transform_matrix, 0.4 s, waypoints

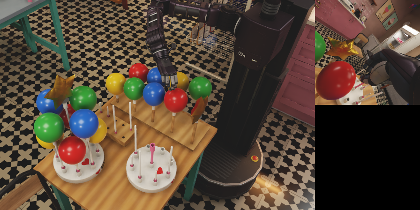R 475 -155 330, 19 26 -95, 37 87 31, 17, tips 13 24 105, 20 54 105, 5 54 105, -8 34 55, -18 33 50. Base. Camera 1220 364 1204, -53 -41 -74, -65 76 4
matrix: -0.909 0.374 0.186 0.475 0.412 0.874 0.256 -0.155 -0.067 0.309 -0.949 0.330; gripper: 0.017; thumb: 0.013 0.024 0.105; index: 0.020 0.054 0.105; middle: 0.005 0.054 0.105; ring: -0.008 0.034 0.055; little: -0.018 0.033 0.050
base: 0.000 0.000 0.000

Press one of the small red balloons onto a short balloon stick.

matrix: -0.905 0.361 0.227 0.423 0.418 0.855 0.306 -0.167 -0.083 0.372 -0.924 0.324; ring: -0.008 0.034 0.054
